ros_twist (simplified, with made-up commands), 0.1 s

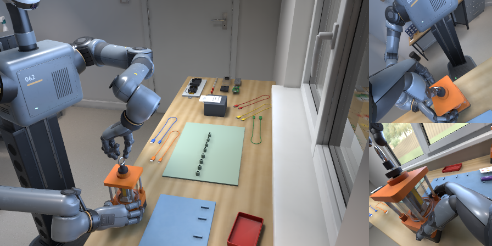R 528 -87 62, -40 77 -49, 89 45 -1, 89, tips 17 -10 123, 28 92 124, 6 99 125, -17 99 122. L 517 -60 246, 0 1 -100, 94 35 1, 13, tips 17 -32 124, 25 -62 125, 6 -62 124, -13 -40 67. Base. Camera 1133 -595 797, -50 71 -49, 83 56 -3

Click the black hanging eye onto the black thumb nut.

right_twist: {linear: {x: 0.000, y: 0.000, z: 0.000}, angular: {x: 0.00, y: 0.00, z: 0.00}}
right_gripper: {position: 0.074}
right_thumb: {thumb_x: 0.000, thumb_y: 0.000, thumb_z: 0.000}
right_index: {index_x: 0.000, index_y: 0.000, index_z: 0.000}
right_middle: {middle_x: 0.000, middle_y: 0.000, middle_z: 0.000}
right_ring: {ring_x: 0.000, ring_y: 0.000, ring_z: 0.000}
left_twist: {linear: {x: 0.004, y: 0.000, z: -0.030}, angular: {x: 0.00, y: 0.00, z: 0.00}}
left_gripper: {position: 0.014}
left_thumb: {thumb_x: 0.000, thumb_y: 0.000, thumb_z: 0.000}
left_index: {index_x: 0.000, index_y: 0.000, index_z: 0.000}
left_middle: {middle_x: 0.000, middle_y: 0.000, middle_z: 0.000}
left_ring: {ring_x: 0.000, ring_y: 0.000, ring_z: 0.000}
cmd_vel: {linear: {x: 0.000, y: 0.000}, angular: {z: 0.00}}
